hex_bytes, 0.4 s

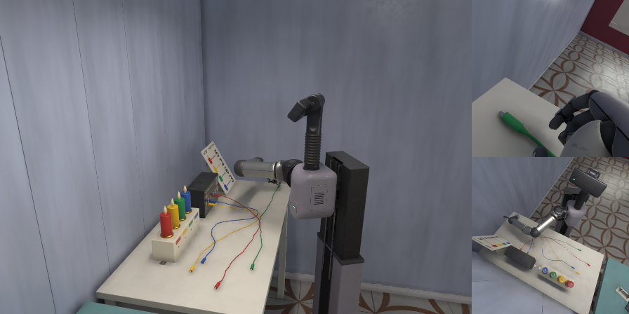R 236 841 2039, 11 90 42, 96 1 -27, 14, tips 14 21 91, 14 59 91, 6 37 62, -9 34 55. Base. Camera 881, 0 31 95, 100 1 0

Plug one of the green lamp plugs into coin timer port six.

8338458417D082685AD3C800800800800800800800800800800800800800800800
